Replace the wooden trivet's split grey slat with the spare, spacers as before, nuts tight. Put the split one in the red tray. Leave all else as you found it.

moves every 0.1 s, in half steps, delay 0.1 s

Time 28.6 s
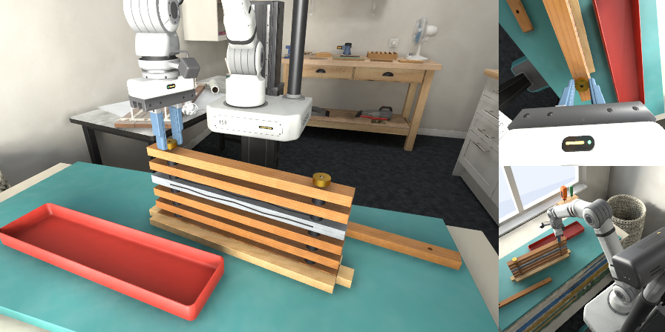C527 R460554384501600500446500416027e480445460

R499502502502388501500
R497502501500388500500
R499502502500388500500
R499502502500386500500
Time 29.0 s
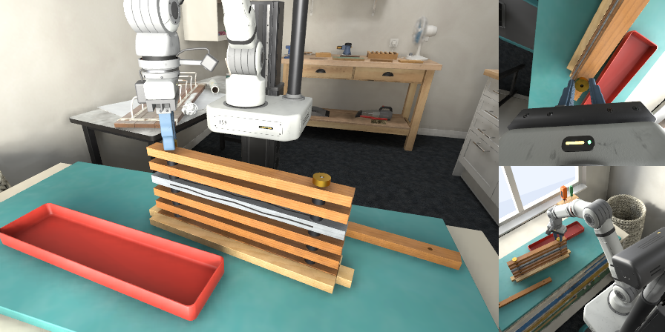C527 R460554384500600500536500407027e480445460

R498502499500386500500
R500502500500396500510
R500502500500434500500
R500500500
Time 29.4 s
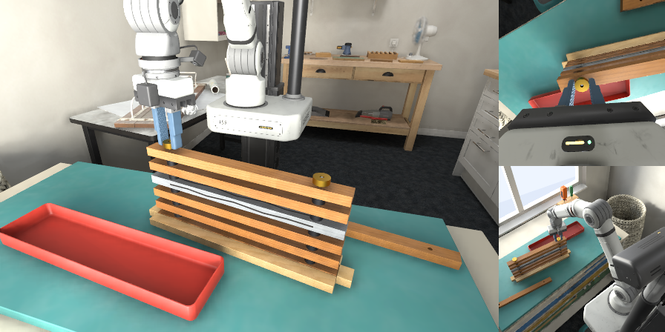C527 R460555384500600500586500450031e480445459

R500498500499496502500
R500496500499508502500
R500498500500546500500
R500500500500588500500
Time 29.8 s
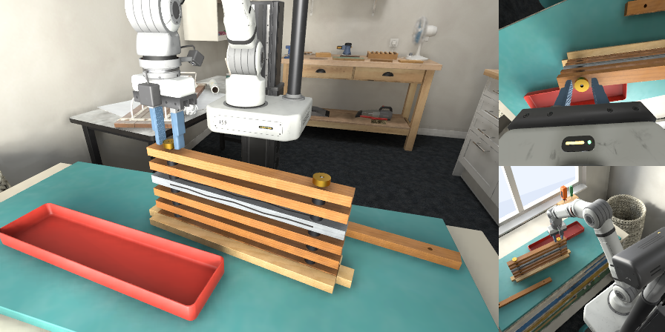C527 R460554384500600500586500448037e480445460

R499500502500608500500
R500500500500612500500
R500500500498614499500
R500500500500614500500
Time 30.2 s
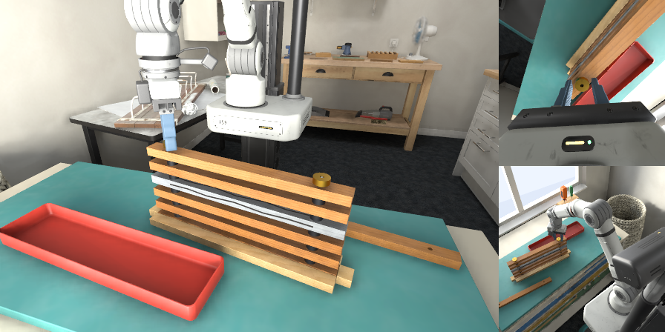C527 R460554384500600500524500403037e480445460

R500498500500612500500
R500500500500612500500
R500500500500612500500
R499500502500612500500
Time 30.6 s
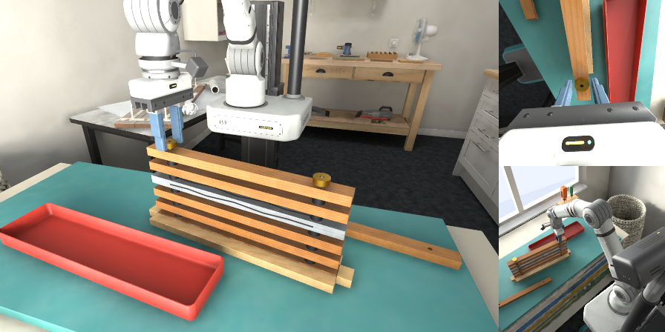C527 R460554384500600500444500417037e480445460

R500500500500614500500
R500500500500614500500
R500500500500612500500
R500498500499612502500
